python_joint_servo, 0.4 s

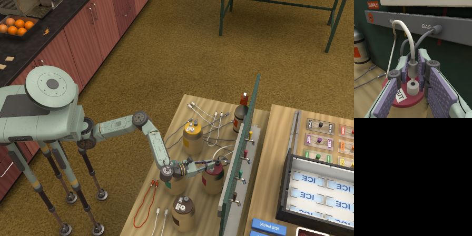R joints -6 110 101 84 151 90 -98, 931 -262 278, 95 29 -15, 29 -96 0, 16. Torso joints 540. Base. Camera 772 -1304 1822, 0 67 -75, 100 -4 -4
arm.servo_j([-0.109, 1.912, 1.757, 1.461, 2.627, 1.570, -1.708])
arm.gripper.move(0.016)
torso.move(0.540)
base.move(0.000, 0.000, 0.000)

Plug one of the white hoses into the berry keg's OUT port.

arm.servo_j([-0.107, 1.892, 1.771, 1.469, 2.645, 1.574, -1.728])
arm.gripper.move(0.000)
